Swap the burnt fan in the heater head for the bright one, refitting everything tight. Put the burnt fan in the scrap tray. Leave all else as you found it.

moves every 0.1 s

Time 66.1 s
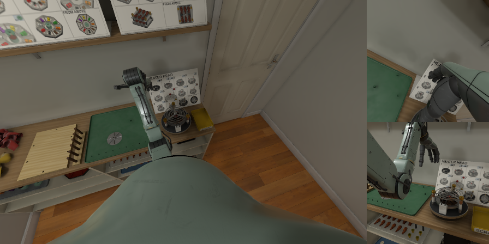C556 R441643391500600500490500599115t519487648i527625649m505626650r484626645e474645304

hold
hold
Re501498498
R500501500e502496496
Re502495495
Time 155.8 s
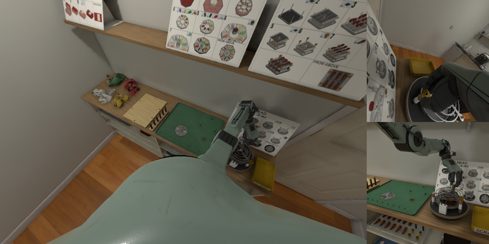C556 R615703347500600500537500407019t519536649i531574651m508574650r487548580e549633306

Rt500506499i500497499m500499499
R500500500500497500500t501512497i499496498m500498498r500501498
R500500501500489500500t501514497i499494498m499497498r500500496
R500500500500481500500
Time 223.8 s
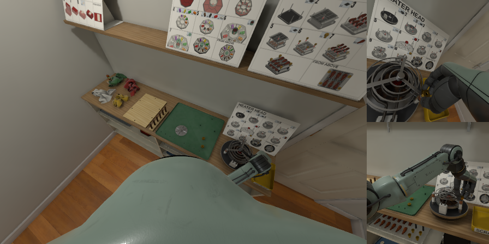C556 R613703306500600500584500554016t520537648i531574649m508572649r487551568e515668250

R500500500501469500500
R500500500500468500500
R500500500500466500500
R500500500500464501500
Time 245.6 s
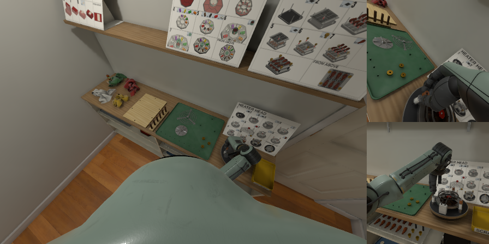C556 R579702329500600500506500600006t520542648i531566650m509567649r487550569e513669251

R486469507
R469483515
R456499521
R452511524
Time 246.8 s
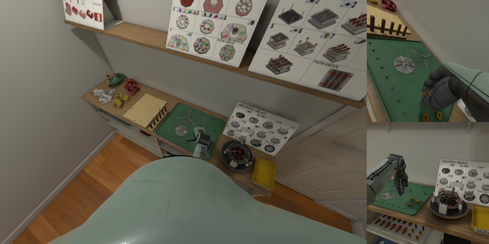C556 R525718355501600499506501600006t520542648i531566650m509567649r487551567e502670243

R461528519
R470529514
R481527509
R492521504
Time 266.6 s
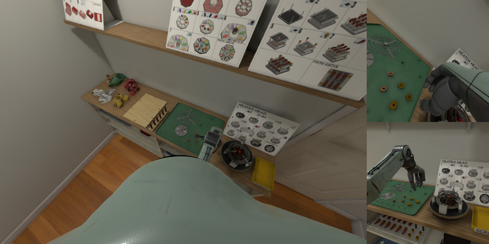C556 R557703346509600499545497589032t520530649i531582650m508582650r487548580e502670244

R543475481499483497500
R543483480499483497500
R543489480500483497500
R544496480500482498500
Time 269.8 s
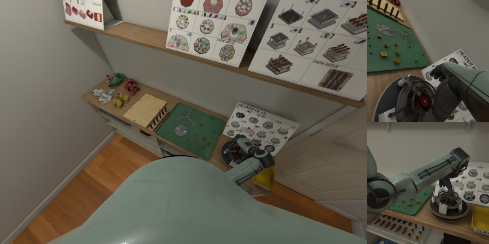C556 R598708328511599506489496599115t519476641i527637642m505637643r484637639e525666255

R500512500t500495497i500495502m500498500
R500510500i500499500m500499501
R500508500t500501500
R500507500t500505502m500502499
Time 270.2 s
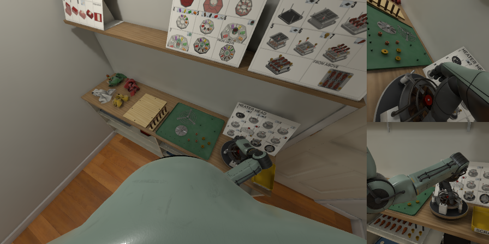C556 R598713328512599506489496599115t519473640i527635643m506636644r484636639e525666255

Rt500506502i500498501m500500499
Rt500501500i500501500m500500501
Rt500501500m500500501
Rt500505502i500498501m500498501
Rt500501502i500497502m500497502r500498502
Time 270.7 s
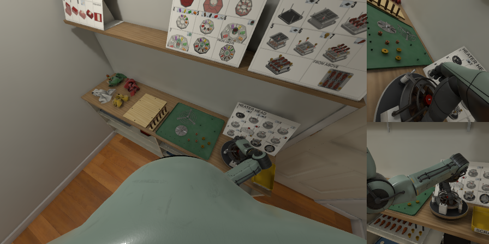C556 R598713328512599506489496599115t519480642i527634644m506635644r484636639e524666255

Rt500502502i500495503m500495503r500496503
Rt500502502i500496503m500496503r500495503
Ri500495503m500495503r500494503
Rt500504502i500495503m500495503r500495503
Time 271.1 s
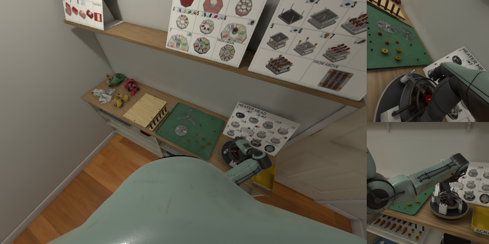C556 R598713328512599506489496599115t519481644i527629647m506630648r484630643e524666255

Rt500504502i500494502m500495502r500495503
Rt500503502i500494502m500495501r500495502
Rt500503502m500495501r500494501
Rt500503502i500497501r500495500
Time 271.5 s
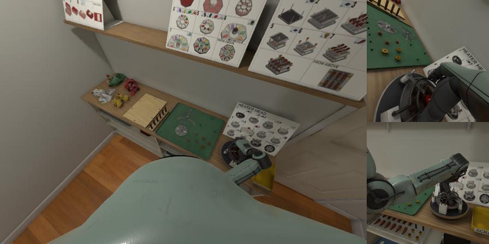C556 R598713328512599506489496599115t519485647i527622650m506623650r484623646e524666255

Rt500505502i500494500m500495500r500496500
Rt500505502m500495500r499496500
R500501500t501506501i500501500m499500500r499495500
Rt501504501
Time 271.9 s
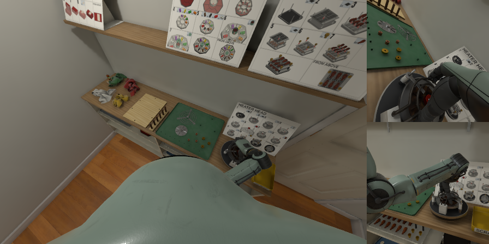C556 R598713328512599506489496599115t519487647i527621650m505622650r483618645e525666255

Rt501511503i500492501m500497500r500495500
R499501500t501521505i500485502m500492500r501497500
Rt501528505i500482502m500489501r501495501
Rr501495501
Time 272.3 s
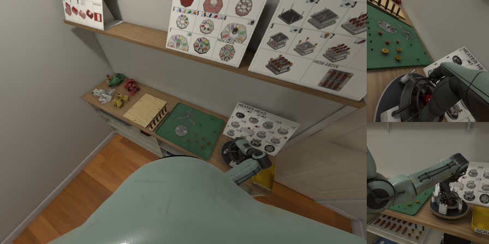C556 R598713328512599505489496599108t519491649i527617650m505620650r483617645e524666255

hold
hold
R500502500
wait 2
R500500500
R500498500500499500500
R500497500
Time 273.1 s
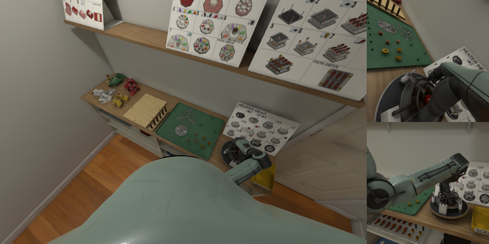C556 R598713328512599505488496599108t519492649i527617650m505620650r483617646e525666255

R500496500
R500494500
R500494500
Rt499524504i499484502
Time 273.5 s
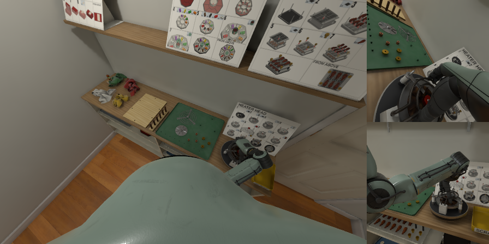C556 R598711328512599506488496599108t520492649i527617650m505620650r483617646e525666255

hold
hold
R500498500
R500496499
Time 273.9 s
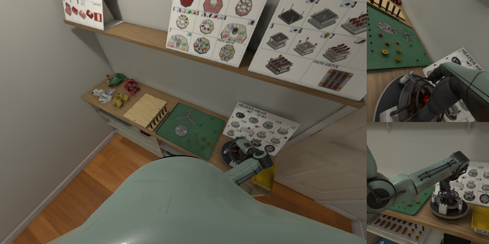C556 R598711328512599506488496599108t520491649i527617650m505619650r484617646e525666255

R500495499t498525504m501492500
R500495500
R500494500
R499494500
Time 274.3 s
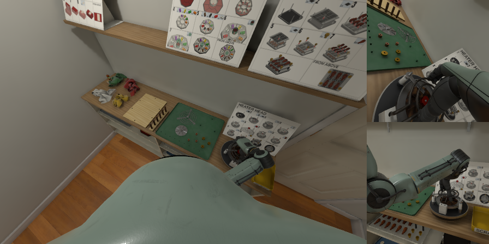C556 R598709328512599506488496599108t520491649i527617650m505619650r484617646e525666255

R499494500
R500494500
hold
hold
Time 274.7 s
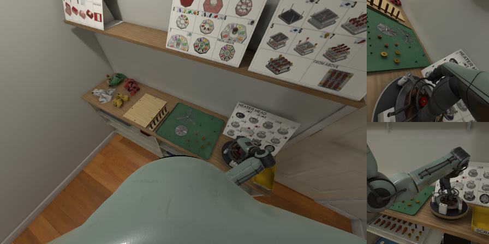C556 R598707328512599506488496599108t519491649i527617650m505619650r484617646e525666256

Rt497524504
hold
hold
R500498499
R500496499
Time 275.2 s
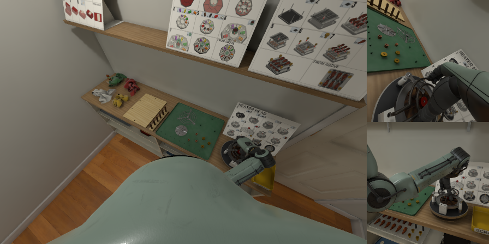C556 R598707328512599506488496599109t519490648i527617650m505619650r483617646e526666256

R500494499
R500494500
R500494500
R499495499
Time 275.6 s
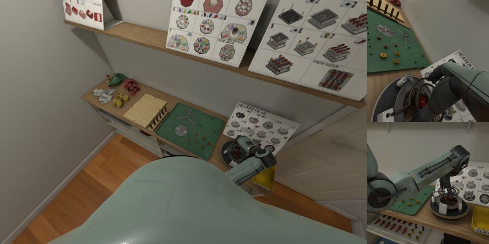C556 R598705328512599506488496599108t519491648i527616650m505619650r483617646e526666256

R500495499
R500495500
hold
hold
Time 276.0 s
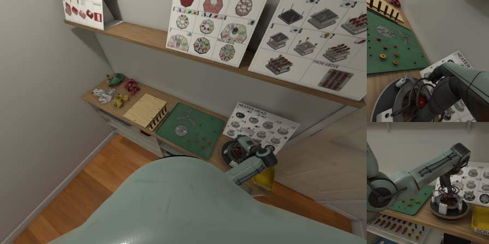C556 R598703328512599506488496599108t518491648i527616650m505619650r484617646e526666256

hold
R499496500t499524504
R499492500
R500490500
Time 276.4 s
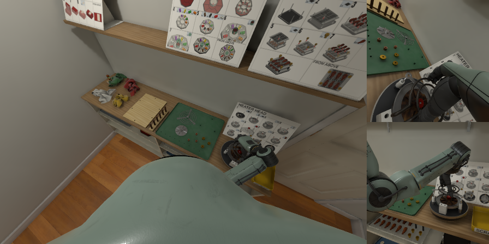C556 R598701328512599506488496599108t518491649i527616650m506619650r484617646e526666256

R500490499
R500494499
R500498500t501524504r501495501
hold
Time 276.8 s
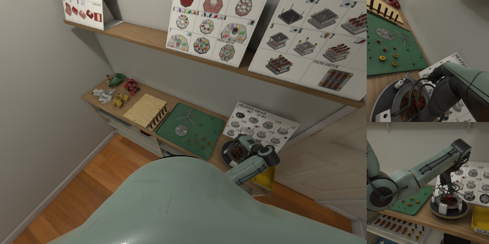C556 R598699328512599506488496599108t519491649i527616650m506619650r484617646e527665256

hold
hold
R495499508
R489499518
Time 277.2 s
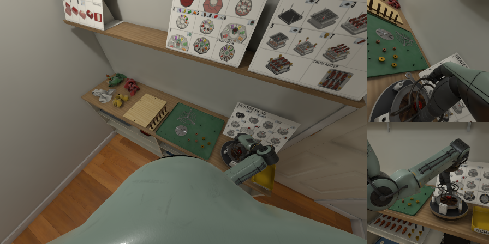C556 R597699330511599506488496599108t519491649i527616650m506619650r484616646e527665257

R483498529499499500500
R478498537
R475498541500499500500
R475498542500498500500
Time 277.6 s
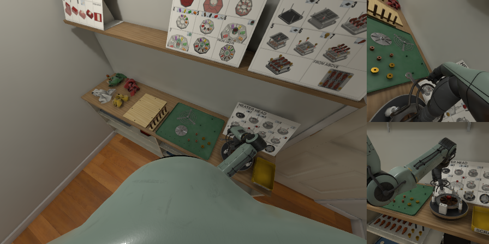C556 R587699346511599504486497599108t519491649i527616650m506619650r484616646e525665261

R475497542
R475497543500499499500
R475498543
R475500542500499500500t499523503m500493500r501496500
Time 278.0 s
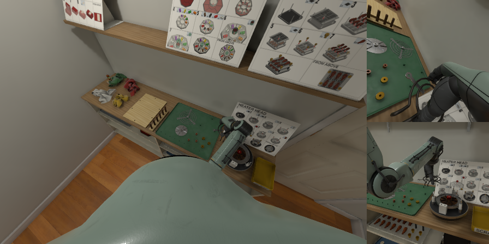C556 R576698365512599503485499599108t519491649i527616650m506619650r484616646e525663270

R475506541
R476512540501498500500
R478520537
R479526535501499500500
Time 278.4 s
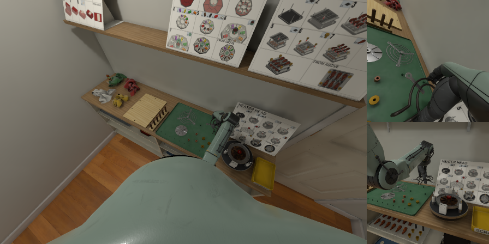C556 R566705382511599503483499598107t519491649i527615650m505619650r484616646e524660278

R481531532500499500500
R483534529t499523504r501495501
R484534528
R484532526501499499500
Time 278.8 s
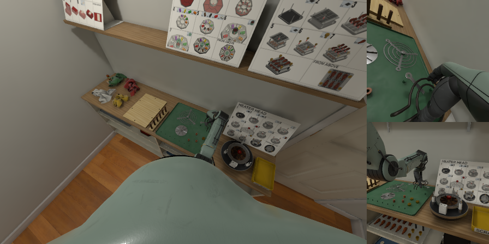C556 R558720395511599502482500598107t519491649i527615650m505618650r484616646e524657287

R488525520
R492516513
R496507506501500500500
hold
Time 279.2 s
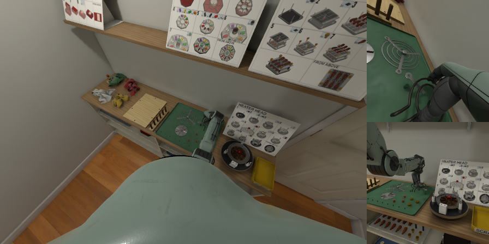C556 R555726400512599502481500598107t519491649i527615650m505618650r484616646e524654293

R501500499500500500500
Rt498523504r501496500
hold
hold
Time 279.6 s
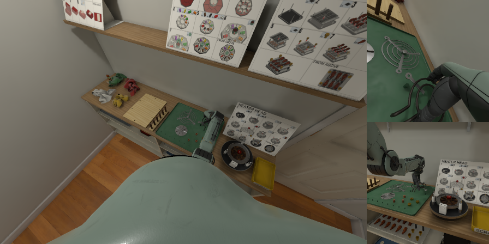C556 R555726400512599502481500598108t518490648i527615650m505618650r484616646e524653293

R501506499
R501512498500499499500
R501513499
R500510500t500522504r501495501
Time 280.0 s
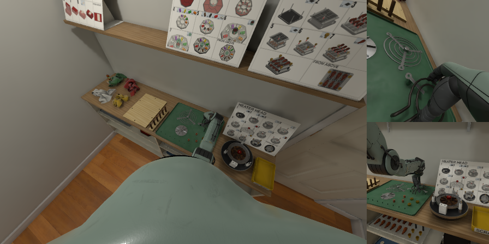C556 R556731400513599502480500598108t518490648i527615650m505618650r484616645e524653294

R500508500501500500500
R500506500
hold
hold
hold
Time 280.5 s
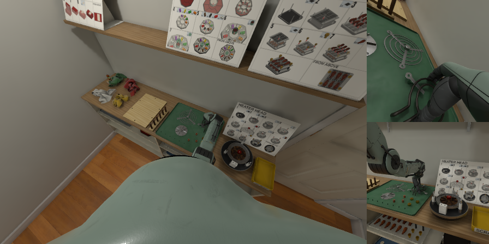C556 R556734400513599503480500598108t519490648i527615650m505618650r484616646e525653294

R500500500t499511502i500493501m500497500r500498500
Rt499500500i500499500m500500501r500500501
Rt500499500i500501500m500501500r500501500
Rm500501500
Rt501500500i500501500m500501499r500501500
Ri500501501m500502500r500502500
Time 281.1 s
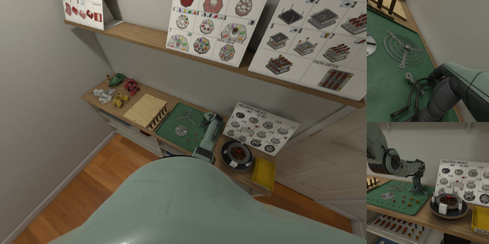C556 R556734400513599503480500598112t519488648i528618650m505620650r483618646e525652294

Rt500495498i500502501m500505500r500505500
R499499500t500490494i500512496m500510497r500512497
R499495500t500488492i500515493m500512495r500515495
R500489500t500491494i500514493m500511495r500513494
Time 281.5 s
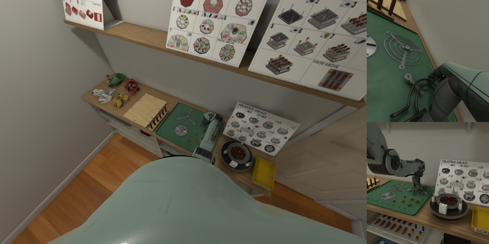C556 R555732400513599503480500598115t519478642i528627648m505632646r483631642e525653294

R500483500t500496498i500510494
R500480500t502500500m500503498
R500483499t504501501
R500489499t502501501
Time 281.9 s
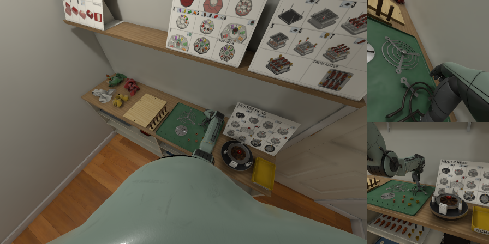C556 R555724400513599503480499598115t522476641i528635643m505636644r483636639e524654292

R500495500t498501501
hold
Rt498500500
R500500500
hold
Rt500501500i500499501m500499500r500498501
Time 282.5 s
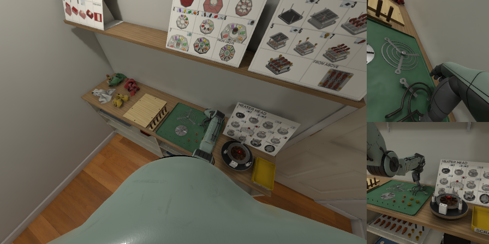C556 R556724400513599503480500598115t520477642i528635643m505636644r483636639e524654292

Rt500504502i501496503m501497502r500474503
Rt500508505i502492505m502493504r501431487
Rt500510505i503490505m503491505r502422458
Rt500507503i502494503m502493504r503445443
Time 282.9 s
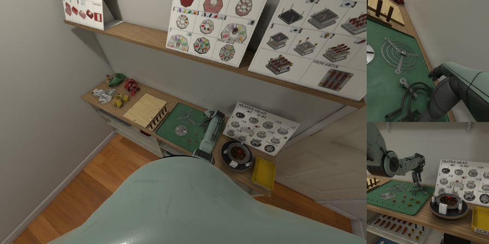C556 R556724400513599503480500598115t519486647i530626648m508628648r485558613e524654292

hold
Rr501496483
Rr501499492
R500499499t500507501i500495501m500498500
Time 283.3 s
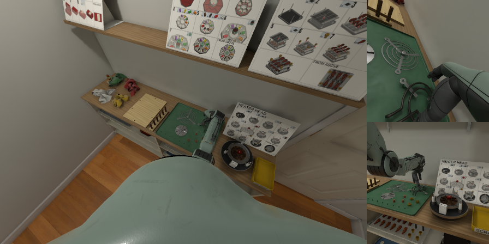C556 R556724400513599503480500598115t519488647i531626649m508626650r487548582e524654292

R503496496500504501500t500511502i500492501m500495500r500500496
R507493490500510502500t500513501i500490501m500492500
R512488482500518503500t500512500i500490500m500490500
R516483475500525503500t500511500i500490500m500489500
